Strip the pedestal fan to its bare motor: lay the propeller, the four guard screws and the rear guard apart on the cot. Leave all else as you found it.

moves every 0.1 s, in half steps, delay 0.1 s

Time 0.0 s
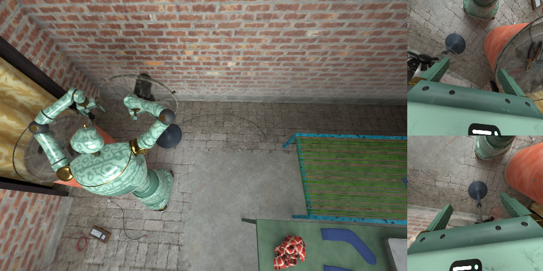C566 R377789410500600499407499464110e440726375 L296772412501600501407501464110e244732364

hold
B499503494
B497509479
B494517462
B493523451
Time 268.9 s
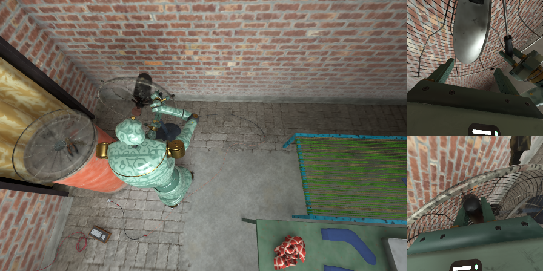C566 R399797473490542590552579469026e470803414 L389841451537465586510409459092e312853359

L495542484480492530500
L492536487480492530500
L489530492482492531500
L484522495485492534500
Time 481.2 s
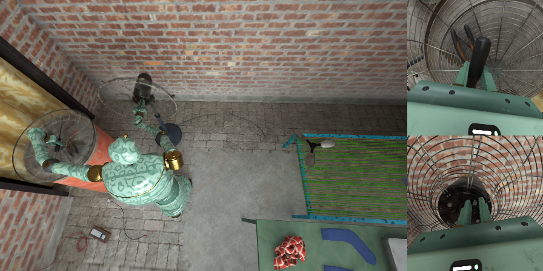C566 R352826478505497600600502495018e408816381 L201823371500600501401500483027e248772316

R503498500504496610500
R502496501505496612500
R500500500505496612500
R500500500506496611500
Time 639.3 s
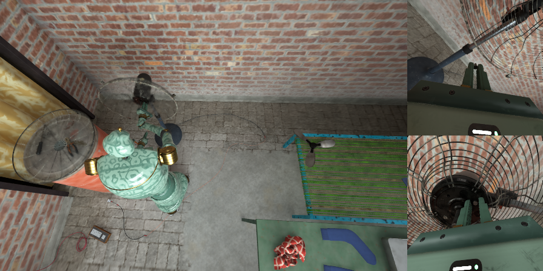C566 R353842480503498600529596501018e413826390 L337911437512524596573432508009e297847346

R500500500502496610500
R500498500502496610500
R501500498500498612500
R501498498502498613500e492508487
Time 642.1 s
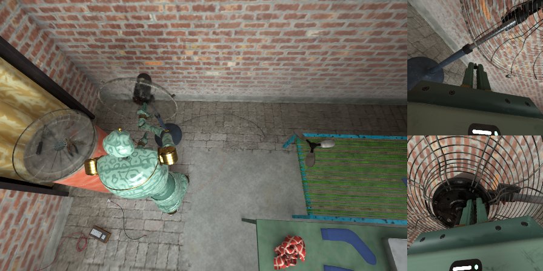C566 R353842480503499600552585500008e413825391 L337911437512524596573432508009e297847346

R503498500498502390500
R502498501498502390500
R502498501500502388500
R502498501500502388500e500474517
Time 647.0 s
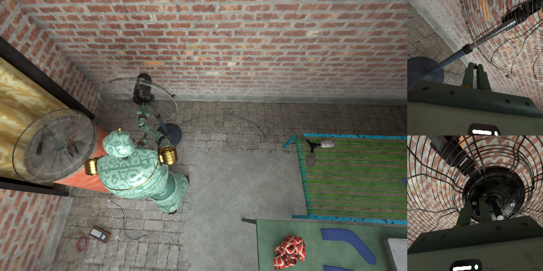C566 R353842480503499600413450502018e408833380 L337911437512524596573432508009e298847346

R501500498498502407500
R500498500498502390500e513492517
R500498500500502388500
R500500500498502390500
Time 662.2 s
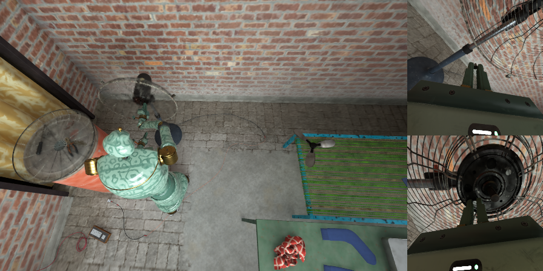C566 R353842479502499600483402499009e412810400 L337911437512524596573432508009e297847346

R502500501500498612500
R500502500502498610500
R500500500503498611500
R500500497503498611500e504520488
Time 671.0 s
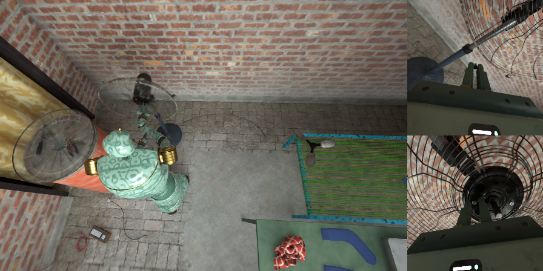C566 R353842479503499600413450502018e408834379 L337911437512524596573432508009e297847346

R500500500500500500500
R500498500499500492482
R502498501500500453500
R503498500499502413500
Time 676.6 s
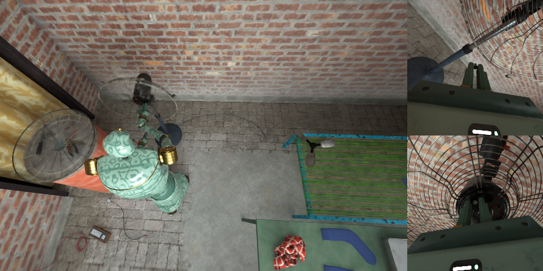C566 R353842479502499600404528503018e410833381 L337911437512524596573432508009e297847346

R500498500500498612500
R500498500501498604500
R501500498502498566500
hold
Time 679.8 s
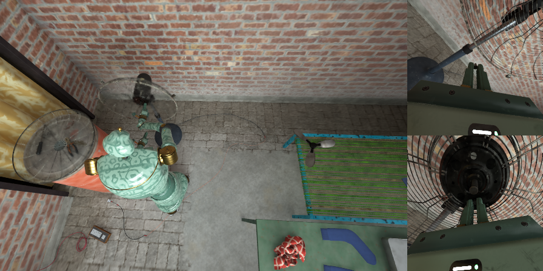C566 R353842478503499600547412498009e413815398 L337911437512524596573432508009e297847346

R502498501498502397500
R502498501500500436500
R502498501499500477500
hold
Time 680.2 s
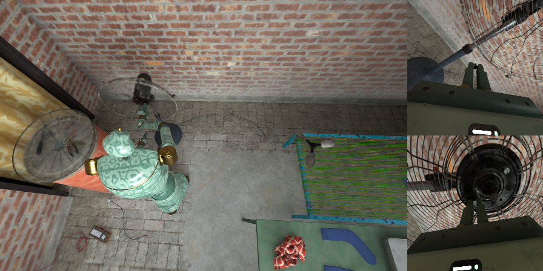C566 R353842478502498600480402499009e412811400 L337911437512524596573432508009e297847346

hold
R502498501502500548510
R502498501502498596509e506516492
R500502500500496612500
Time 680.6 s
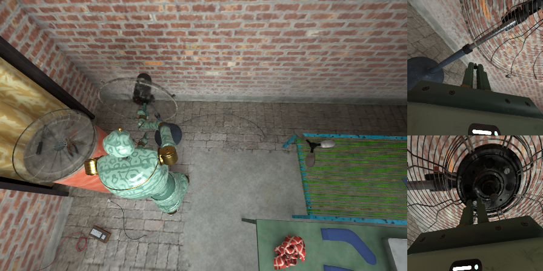C566 R353842478503498600502400498018e413812399 L337911437512524596573432508009e297847346

R498500499502496613500
R501500498502498613500
R501500498500498612500
R501500498502498610500
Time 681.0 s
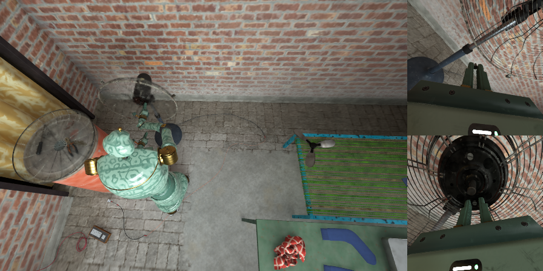C566 R353842479503499600576435497018e414818396 L337911437512524596573432508009e297847346

R501498498503498611500
R500498500503498611500e501518488
R500500500503496611500
R500500500502496610500
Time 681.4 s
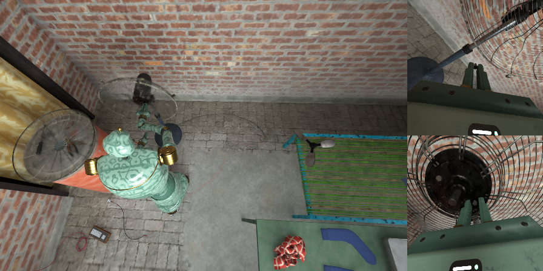C566 R353842479503499600600502497018e414822394 L337911437512524596573432508009e297847346

R501498498500498612500
R500498497500498612500
R500500497503498611500e495514484
R500500500503498611500
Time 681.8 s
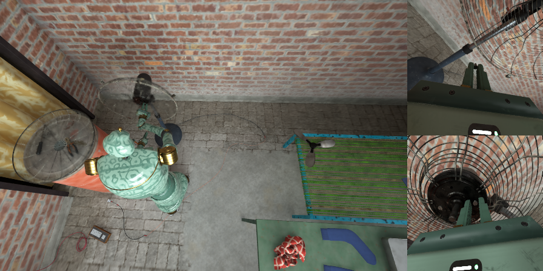C566 R353842478502499600557582499018e414827390 L337911437512524596573432508009e297847346

R500498500502498610500
R501500498500498612500
R501498498502498613500
R500500500503498611500
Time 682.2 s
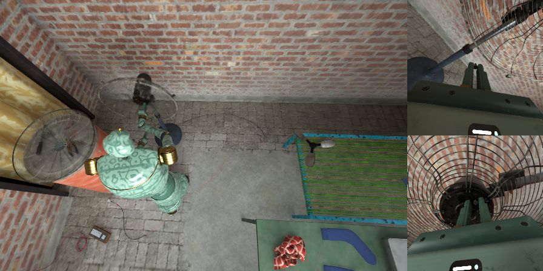C566 R353842478503499600477597502018e412830385 L337911437512524596573432508009e297847346

R500500500502498610500e495510486
R501498498502496610500
R501498498502496613500
R500500500502498613500
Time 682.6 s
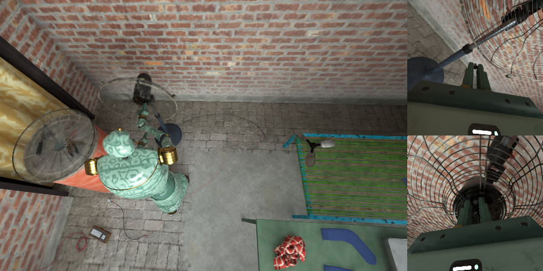C566 R353842479503499600412548503018e411833382 L337911437512524596573432508009e297847346

R500500500502498610500
R500498500502498610500e494504488
R501500498501498604500
R501500498502498566500
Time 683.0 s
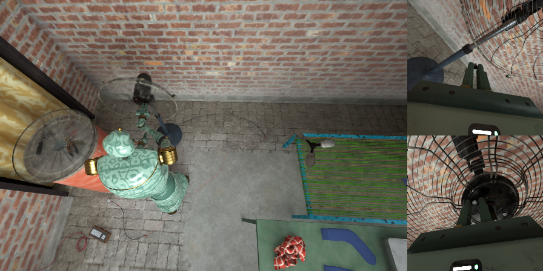C566 R353842479503499600405468502018e408834379 L337911437512524596573432508009e297847346

hold
R500500500500500503500
hold
hold
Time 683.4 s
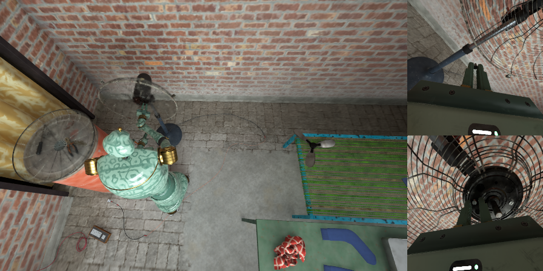C566 R353842479503499600413450502018e408835379 L337911437512524596573432508009e297847346

R503498500500500453482
R503498500498502407500
R500498500498502390500
R500498500498502390500e510488520
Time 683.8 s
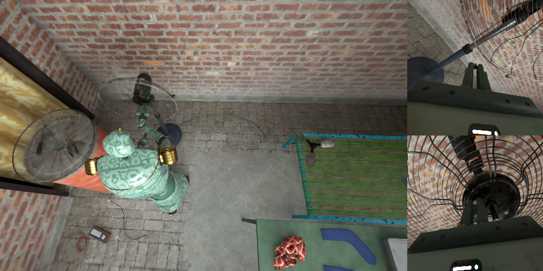C566 R353842478503499600400503503009e409834380 L337911437512524596573432508009e297847346

R500498500500502388500
R502498501500502388500
R502498501500502388500
R502498501500502388500
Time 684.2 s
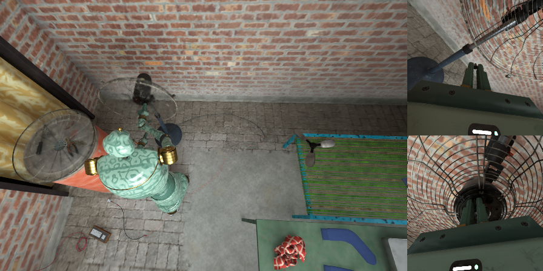C566 R353842478502499600435576502009e411832384 L337911437512524596573432508009e297847346

R503498500500502388500e510484520
R503498500498502390500
R503498500500502388500
R503498500501502390500
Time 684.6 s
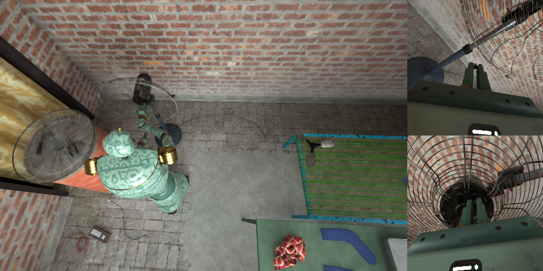C566 R353842478502499600513599501009e413828387 L337911437512524596573432508009e298847346

R504496501500504388500
R504496501500504388500e505480521
R504496501501502390500
R504496501500502388500
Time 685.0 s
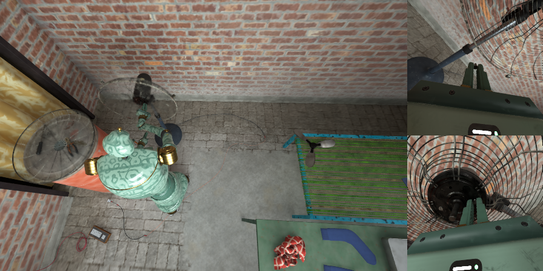C566 R353842478502499600576565499009e414826390 L337911437512524596573432508009e298847346

R502496501501502390500
R502496501501502390500e500474520
R502496501500502388500
R502496501500502388500
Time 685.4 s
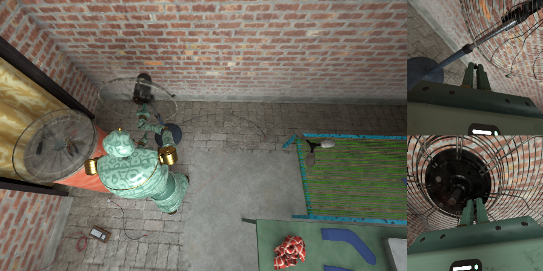C566 R353842478503499600597477497009e415820395 L337911437512524596573432508009e297847346

R502496501500502388500
R502496501498502390500
R502496501498502390500
R502496501500502388500e492470514
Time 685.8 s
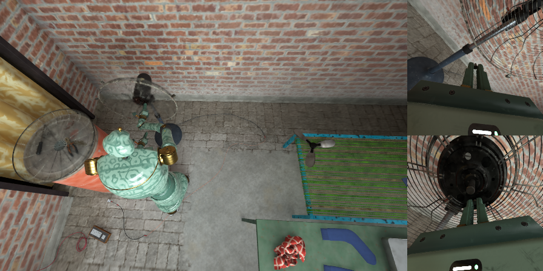C566 R353842478503499600548412498009e414816398 L337911437512524596573432508009e297847346

R502498501500502388500
R502498501500500398500
R500498497499500437500
R500498493499500477500
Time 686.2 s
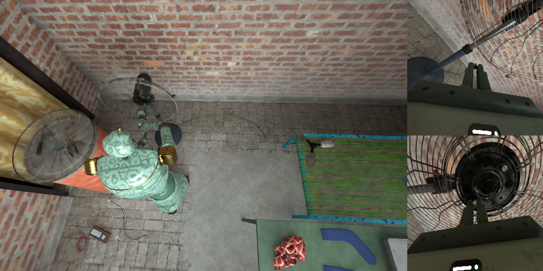C566 R353842478502499600481402499009e413811400 L337911437512524596573432508009e297847346

hold
hold
hold
R500498493500500547510
R500498493501498594509
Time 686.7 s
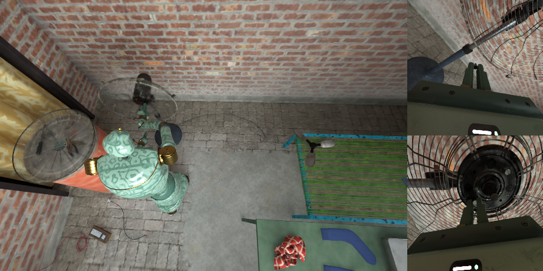C566 R353842478502499600482402499009e413811400 L337911438512524596573432508009e297847346

R500498493502498613500e508526489
R501500498502498613500
R500500500502498613500
R502500501502498613500
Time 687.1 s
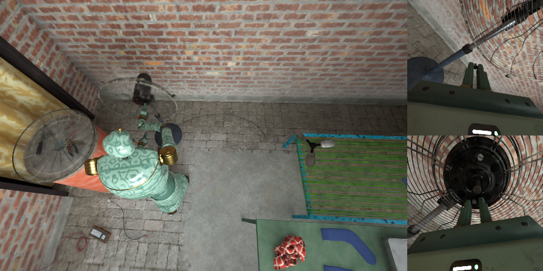C566 R353842477502499600560420498018e415817397 L337911437512524596573432508009e297847346

R500500500503498611500
R500500500502498610500e499520487
R500500500502498610500
R502498501503498611500
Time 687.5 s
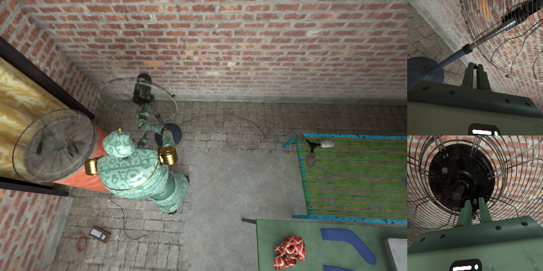C566 R353842477503499600600492497018e415822394 L337911437512524596573432508009e297847346

R501500498503498611500
R501500498502496610500
R500500500502496610500e498514486
R502498501502498613500
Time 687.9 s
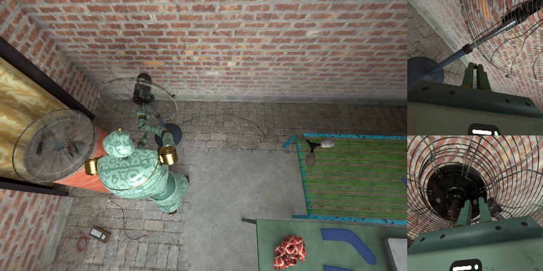C566 R353842478502499600573568499018e415827390 L337911437512524596573432508009e297847346

R500498500502498613500
R500500500502498610500
R500500500502498610500
R500498500502498613500
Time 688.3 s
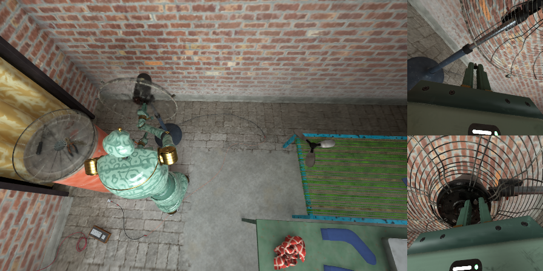C566 R353842478503499600498600501018e413830386 L337911437512524596573432508009e297847346

R500498500502498613500e494510488
R500500500502496610500
R500500500502496610500
R500498500502498613500
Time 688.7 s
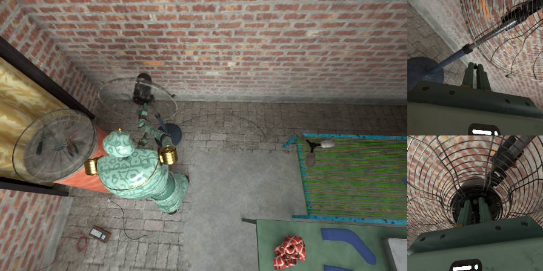C566 R353842478502499600425566503018e411833383 L337911437512524596573432508009e297847346

R500498500502498613500
R500500500502498610500
R502498501502498610500e494504488
R503500500501498604500
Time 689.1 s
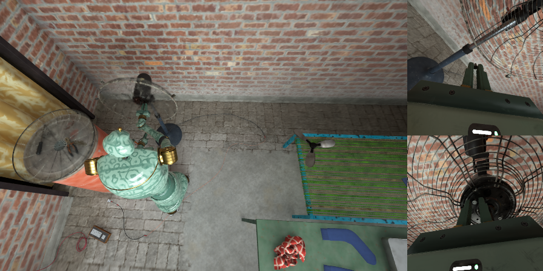C566 R353842478503499600401488503018e408834379 L337911437512524596573432508009e297847346

R501498498502498566500
R500500500502498524500
R500500500
R500500500500500500500
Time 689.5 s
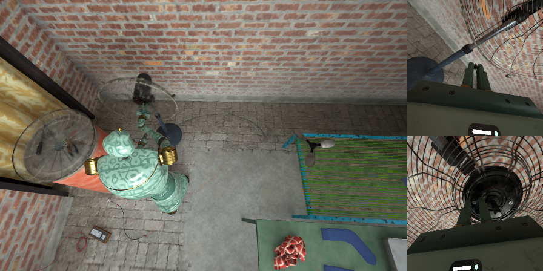C566 R353842478502498600414450501018e408835378 L337911437512524596573432508009e297847346

R501500498499500492482
R503498500500502453500
R500498500499502413500
R500498500499502393500e510490517
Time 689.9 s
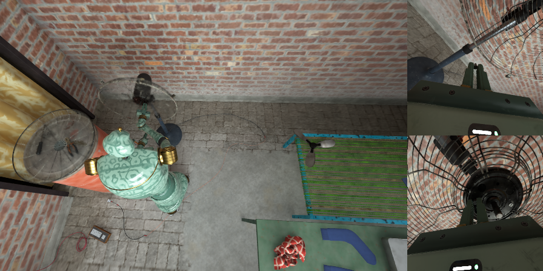C566 R353842478503498600404472502009e409834379 L337911437512524596573432508009e297847346

R500498500498502390500
R500498500498502387500
R500498500500502388500
R503498500500502388500e512488521
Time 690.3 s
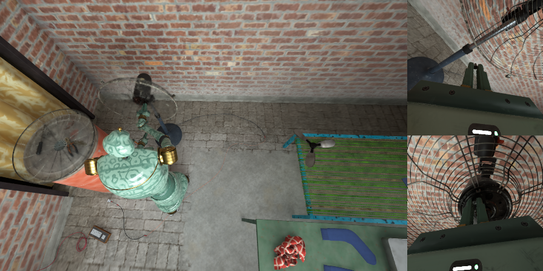C566 R353842478503499600415552503009e410832382 L337911437512524596573432508009e298847346

R503498500500502388500
R503498500500502388500
R503498500500502388500
R503498500500502388500
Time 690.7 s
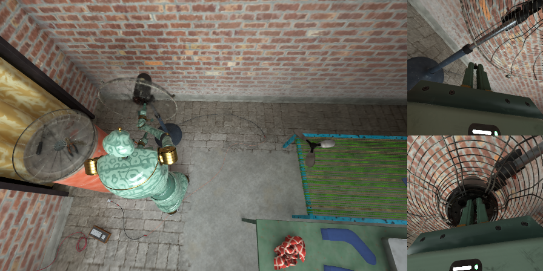C566 R353842478502499600482598502009e413830386 L337911437512524596573432508009e297847346

R503496500500504388500e507482520
R503496500500504388500
R503496500501502390500
R503496500501502390500
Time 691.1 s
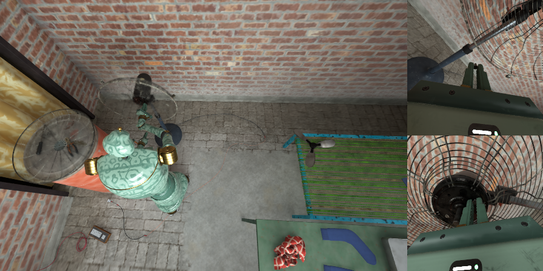C566 R353842478503499600561579499009e414826390 L337911438512524596573432508009e297847346

R503496500498502390500
R503496500498502390500e503476520
R503496500501502390500
R503496500501502390500
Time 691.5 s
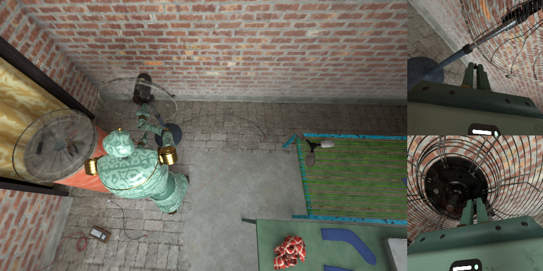C566 R353842478502499600600508498009e415822394 L337911437512524596573432508009e298847346

R502496501500502388500
R502496501500502388500e497474518
R502498501500504391500
R502498501500504391500
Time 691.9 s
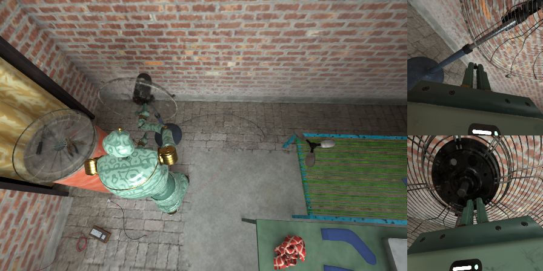C566 R353842478502499600579439498009e415818396 L337911437512524596573432508009e298847346

R502498501500502388500
R502498501498502387500e495470516
R503498500499502396500
R502498497500502436500
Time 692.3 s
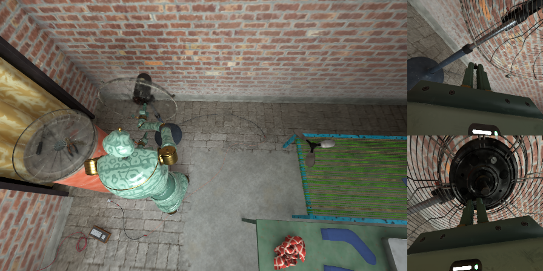C566 R353842478502499600507400499009e413813399 L337911437512524596573432508009e297847346

R501498491
hold
hold
hold
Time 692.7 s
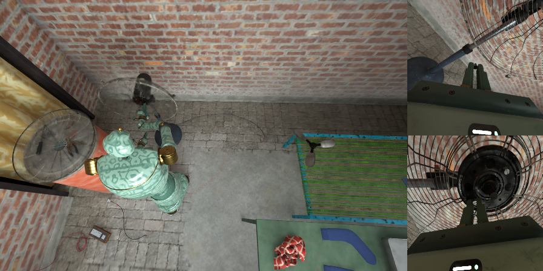C566 R353842477502499600479402499009e413811400 L337911437512524596573432508009e297847346

R501498486
R501498471
R501500451
R499502440500500507500
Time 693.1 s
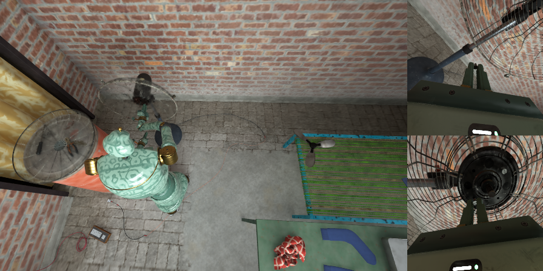C566 R353842474502499600479402499009e414812400 L337911437512524596573432508009e297847346

R499500457500500547500
R502500484502500588500
R501500498504498607500e506528482
R500502500503496611500
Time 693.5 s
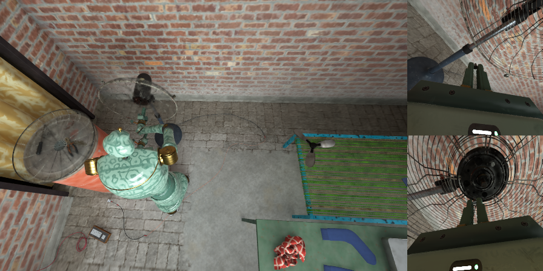C566 R353842465503499600523403498009e418819397 L337911437512524596573432508009e297847346

R501500498502496610500
R501500498502498610500
R500498500503498611500
R500500493502498606500
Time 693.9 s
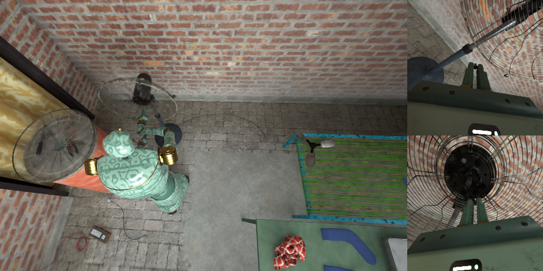C566 R353842466503499600587452497009e419826392 L337911437512524596573432508009e297847346

R502502460502498566500e514530478
R509506430499498522500
R529520437490496503500
R549536459481494499500
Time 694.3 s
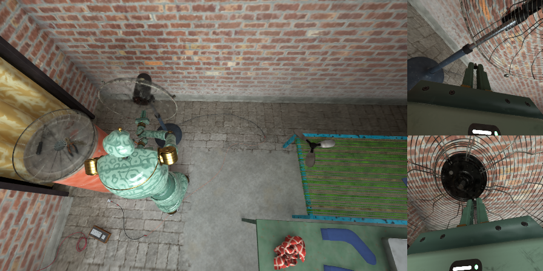C566 R353843458502499600599490498009e422831388 L337911437512524596573432508009e297847346

R568552478475490497500
R578558488472488494500
R583560491471488496500
R580558492471488496500e596478501
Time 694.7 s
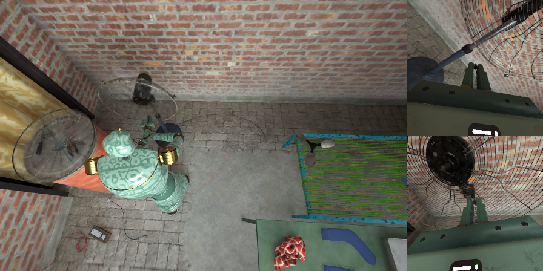C566 R366853451495516599599489507009e440834386 L337911437512524596573432508009e297847346

R580560492471488496500e593470501
R580558492470488498500
R581558490470488498500
R580558489471488496500
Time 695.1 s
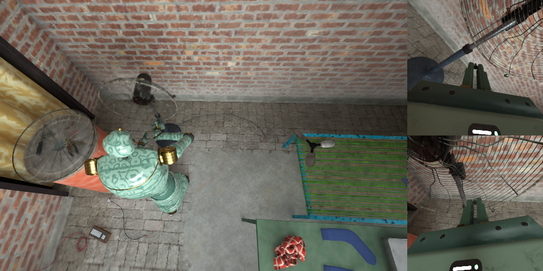C566 R386867449485540591598490520009e465827385 L337911437512524596573432508009e297847346

R581558490471488496500
R583558488470488498500
R581558487470488498500
R581556487470488498500
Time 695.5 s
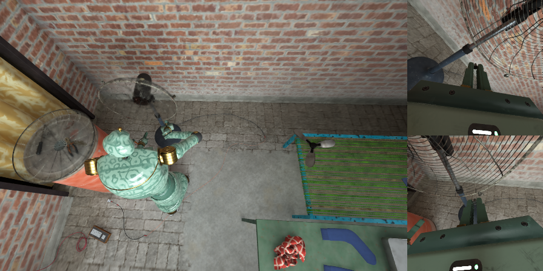C566 R403880446479559578595494531009e480818382 L337911437512524596573432508009e297847346

R582556486470488498500
R577552486472488497500
R547532493484492498500
R517510497493498500500
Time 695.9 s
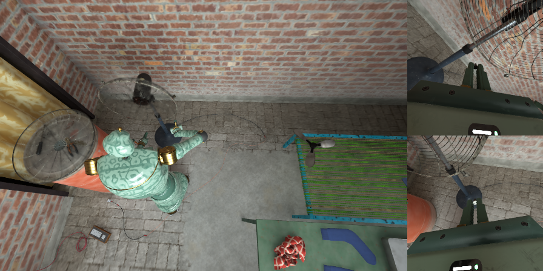C566 R420891444474573563592499539009e487810380 L337911437512524596573432508009e297847346

hold
hold
hold
R500500500
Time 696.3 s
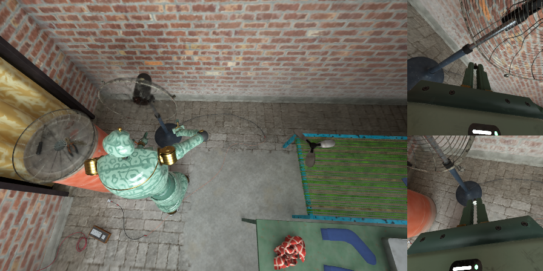C566 R420892444473574561592500539009e487810381 L337911437512524596573432508009e297847346

hold
R500502500
hold
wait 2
B500499499
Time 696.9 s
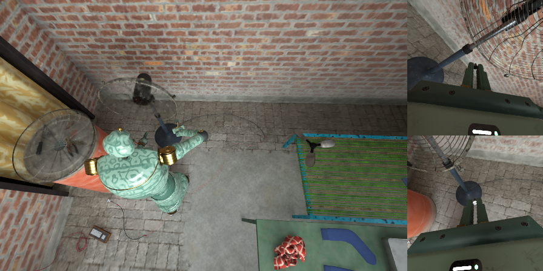C566 R420892444473574561592500539009e487810381 L337911437512524596573432508009e297847346

B500494495
B499487489
B499480482
B498474477
